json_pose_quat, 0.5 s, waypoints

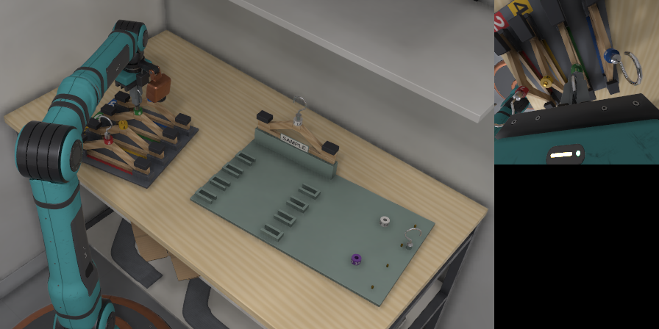R 617 181 147, 0 1 -100, 99 -17 0, 3. Camera -612 -798 1376, 65 32 -69, 46 -89 3
{"arm": {"position": [0.617, 0.181, 0.147], "rotation": [0.002, -0.763, -0.646, -0.005], "gripper": 0.003}}

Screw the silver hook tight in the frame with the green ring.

{"arm": {"position": [0.617, 0.181, 0.145], "rotation": [-0.003, -0.970, -0.243, -0.001], "gripper": 0.040}}
